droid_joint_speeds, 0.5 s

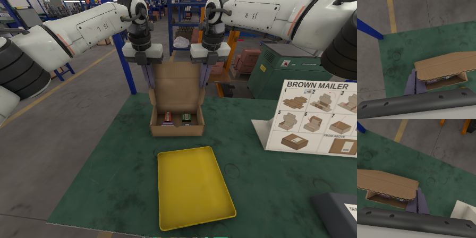R joints 111 9 -111 49 -68 83 28, 637 -105 206, 17 2 -99, 14 -99 0, 2. L joints 101 14 -85 53 -92 94 34, 633 122 206, 17 -1 -99, -9 -100 -1, 2. Torso joints 334. Base. Head 0 46. Camera 151 0 484, 70 0 -72, 0 -100 0

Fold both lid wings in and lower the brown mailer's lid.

[0.00, -0.06, -0.02, -0.05, 0.00, 0.02, 0.26, 1.00, 0.01, -0.04, -0.01, -0.03, -0.01, 0.02, 0.27, 1.00, 0.000, 0.000, 0.000, 0.000, 0.00, 0.00]
